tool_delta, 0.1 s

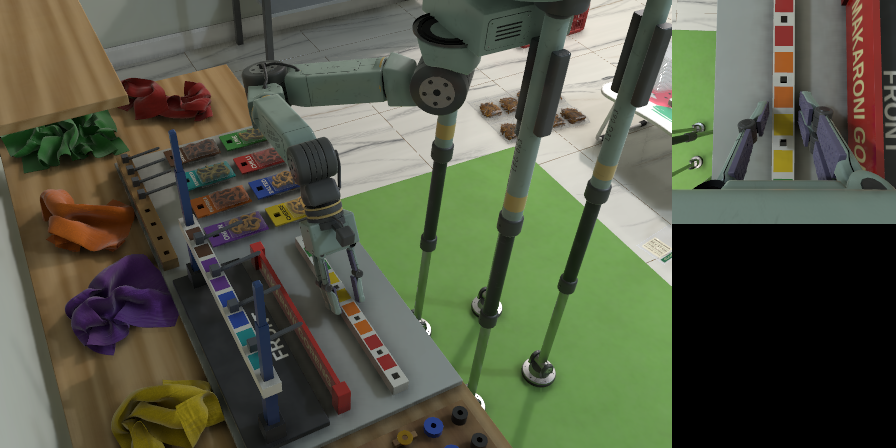R 18 933 822, 23 87 -45, -89 0 -45, 38. Base. Camera 1742, 0 68 73, 100 0 0

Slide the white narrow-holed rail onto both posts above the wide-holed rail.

R498500503500500500462
